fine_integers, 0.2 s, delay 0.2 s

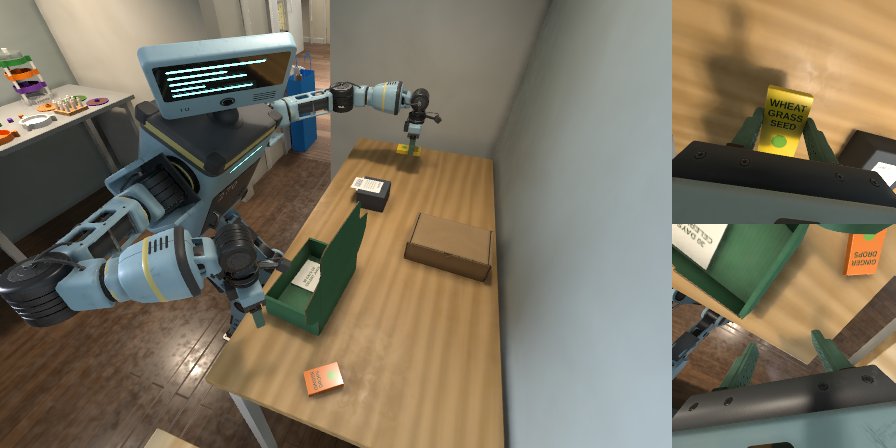R 412 -371 142, 0 1 -100, 76 -65 -1, 74. L 593 575 124, 1 0 -100, 8 -100 0, 54. Base. Camera 739 -681 780, -27 69 -67, 93 37 1
41178,-37109,14246,-28456,-13082,-59,7416,59265,57546,12374,-31354,-1251,-120,5429,0,0,0

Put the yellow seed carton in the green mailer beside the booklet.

41201,-37096,14242,-28456,-13082,-61,7416,59284,57535,12346,-31357,-1242,-104,5280,4,-717,-28
